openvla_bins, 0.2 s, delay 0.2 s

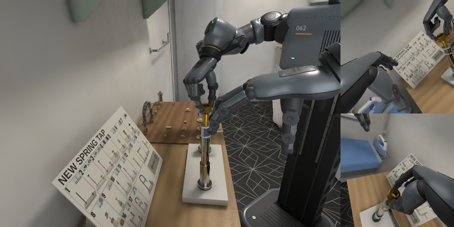R 101 -25 592, 19 95 24, -85 28 -45, 13, tips 18 26 124, 25 66 125, 6 45 63, -14 43 57. L 137 32 345, -18 84 51, 90 35 -26, 96, tips 17 13 122, 29 -106 123, 6 -107 125, -18 -107 121. Base. Camera 570, -6 -90 -42

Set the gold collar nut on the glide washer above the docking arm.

128 134 131 128 128 128 0 128 128 128 128 128 128 128 128 128 128 128 128 128 128 128 128 128 128 255 128 128 128 128 128 128 128 128 128 128 128 128 128 128 128
